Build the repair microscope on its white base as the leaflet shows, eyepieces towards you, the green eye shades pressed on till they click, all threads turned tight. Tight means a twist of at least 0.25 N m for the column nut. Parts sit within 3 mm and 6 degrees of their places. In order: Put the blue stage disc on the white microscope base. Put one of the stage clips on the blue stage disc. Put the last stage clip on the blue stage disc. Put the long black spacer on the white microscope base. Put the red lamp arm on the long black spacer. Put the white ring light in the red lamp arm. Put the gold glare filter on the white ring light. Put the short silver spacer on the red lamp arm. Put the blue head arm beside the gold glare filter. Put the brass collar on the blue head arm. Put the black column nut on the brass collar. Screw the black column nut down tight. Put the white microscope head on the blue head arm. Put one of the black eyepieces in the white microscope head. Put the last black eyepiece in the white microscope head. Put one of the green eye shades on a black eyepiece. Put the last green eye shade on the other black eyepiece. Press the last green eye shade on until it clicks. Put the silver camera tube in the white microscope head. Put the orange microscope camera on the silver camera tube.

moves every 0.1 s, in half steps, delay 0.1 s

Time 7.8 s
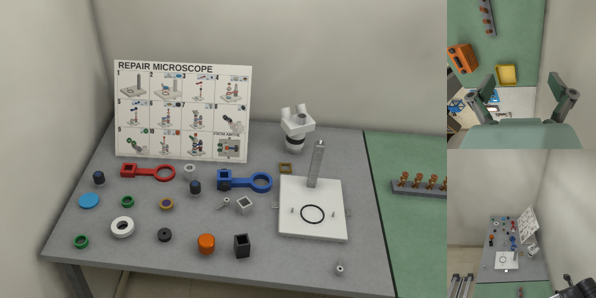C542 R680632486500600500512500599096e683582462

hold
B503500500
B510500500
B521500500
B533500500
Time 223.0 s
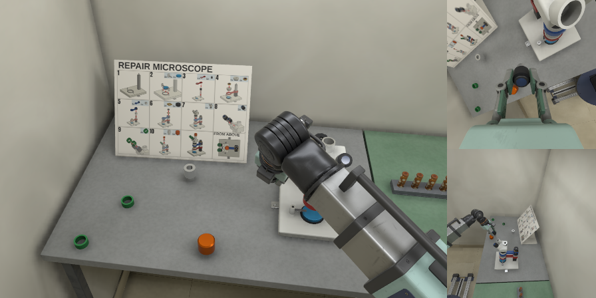C542 R530656407505587550581526447030e540615362

R599426483521500496500
R592434487518500496500
R577452493514500498500
R559470501511502497500
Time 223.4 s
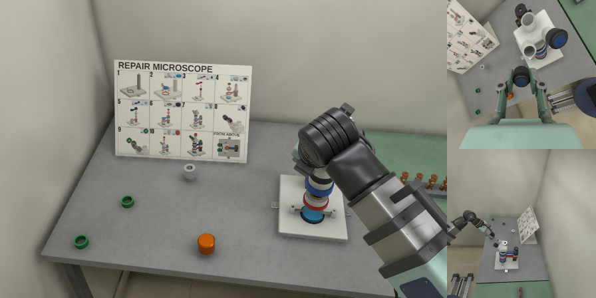C542 R546644404507580560581530450030e554608352

R538496514509502497500
R521514522
R507520519504500499500
hold
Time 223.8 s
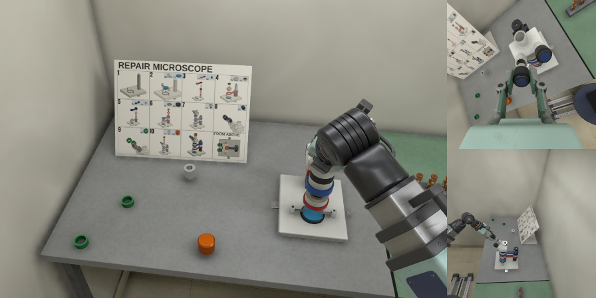C542 R552643406508577563581532451030e561608351

R500504503
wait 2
R500502500
R501506504
R501508507
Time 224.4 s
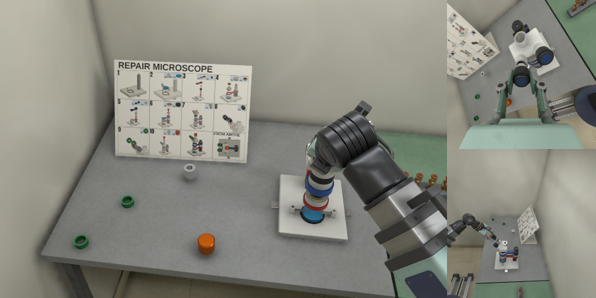C542 R553644407508576564581532452030e561609351

R501510510
R501510510
R501510510
R500510508
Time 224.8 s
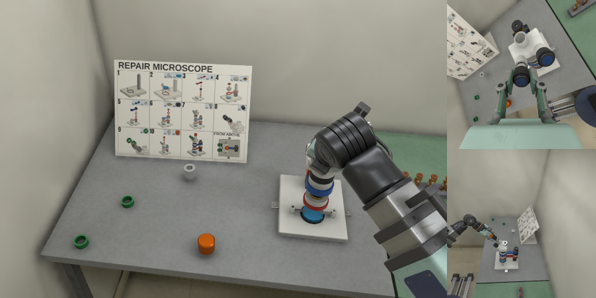C542 R553645409508576564581532452030e561611353

R500510508
R500512508
R501512510
R501512510
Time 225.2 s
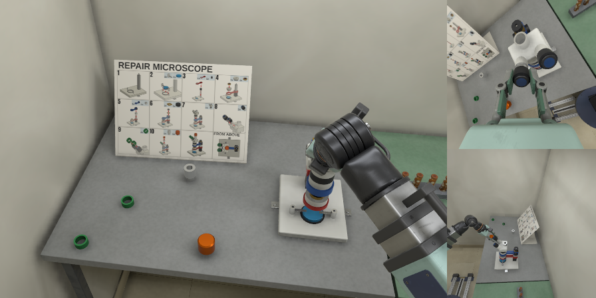C542 R553647410508576564581532452030e561612354

R500510508
R501510507
R501510507
R501510507
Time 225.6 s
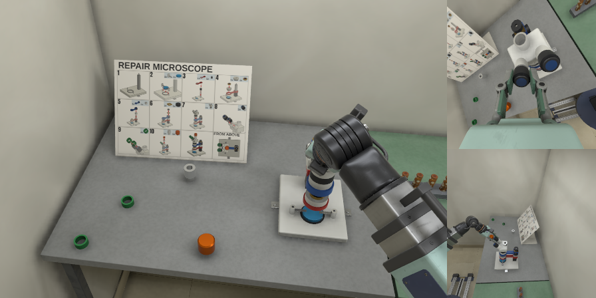C542 R553649412508576564581532452030e561614355

hold
hold
hold
R499502501500500500510
